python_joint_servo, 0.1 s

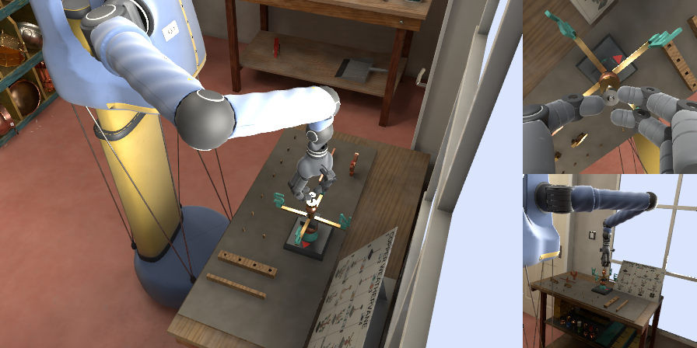R joints 102 41 -121 113 -68 0 -61, 674 -246 241, -4 -3 -100, -76 -65 4, 11, tips 0 -18 158, 15 18 160, -15 12 158. Torso joints 904. Base. Camera 887 -1278 1413, -24 65 -72, 95 32 -3
arm.servo_j([1.772, 0.717, -2.108, 1.967, -1.181, 0.007, -1.073])
arm.gripper.move(0.011)
arm.move_thumb(0.000, -0.018, 0.158)
arm.move_index(0.015, 0.018, 0.160)
arm.move_middle(-0.015, 0.012, 0.158)
torso.move(0.904)
base.move(0.000, 0.000, 0.000)

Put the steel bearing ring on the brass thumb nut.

arm.servo_j([1.762, 0.707, -2.132, 1.955, -1.153, -0.004, -1.077])
arm.gripper.move(0.000)
arm.move_thumb(0.000, -0.014, 0.156)
arm.move_index(0.015, 0.012, 0.157)
